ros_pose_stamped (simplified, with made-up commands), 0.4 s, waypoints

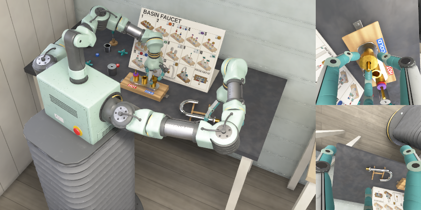R 376 -455 1107, 0 0 -100, 0 100 0, 142, tips 0 -82 147, 71 41 147, -71 41 147. L 527 22 932, 0 0 -100, -95 -31 0, 44, tips 0 30 146, 26 -15 147, -25 -15 146. Base. Camera -656 -847 2205, 58 41 -71, 60 -80 3
right_pose: {position: {x: 0.3757, y: -0.4553, z: 1.1071}, orientation: {x: 0.000, y: -1.000, z: 0.000, w: 0.001}}
right_gripper: {position: 0.1421}
right_thumb: {thumb_x: 0.0000, thumb_y: -0.0819, thumb_z: 0.1467}
right_index: {index_x: 0.0707, index_y: 0.0408, index_z: 0.1467}
right_middle: {middle_x: -0.0707, middle_y: 0.0408, middle_z: 0.1467}
left_pose: {position: {x: 0.5271, y: 0.0224, z: 0.9323}, orientation: {x: 0.810, y: -0.587, z: -0.001, w: 0.000}}
left_gripper: {position: 0.0437}
left_thumb: {thumb_x: 0.0000, thumb_y: 0.0303, thumb_z: 0.1462}
left_index: {index_x: 0.0261, index_y: -0.0148, index_z: 0.1467}
left_middle: {middle_x: -0.0253, middle_y: -0.0145, middle_z: 0.1462}
base: {forward: 0.0000, left: 0.0000, turn_left: 0.000}

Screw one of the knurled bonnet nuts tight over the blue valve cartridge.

right_pose: {position: {x: 0.3755, y: -0.4554, z: 1.1071}, orientation: {x: 0.000, y: -1.000, z: 0.000, w: 0.001}}
right_thumb: {thumb_x: 0.0000, thumb_y: -0.0818, thumb_z: 0.1467}
left_pose: {position: {x: 0.5269, y: 0.0220, z: 0.9318}, orientation: {x: 0.995, y: -0.103, z: 0.001, w: -0.002}}
left_gripper: {position: 0.0471}
left_thumb: {thumb_x: 0.0000, thumb_y: 0.0306, thumb_z: 0.1462}
left_index: {index_x: 0.0271, index_y: -0.0158, index_z: 0.1467}
left_middle: {middle_x: -0.0267, middle_y: -0.0152, middle_z: 0.1462}
base: {forward: 0.0001, left: 0.0002, turn_left: 0.000}
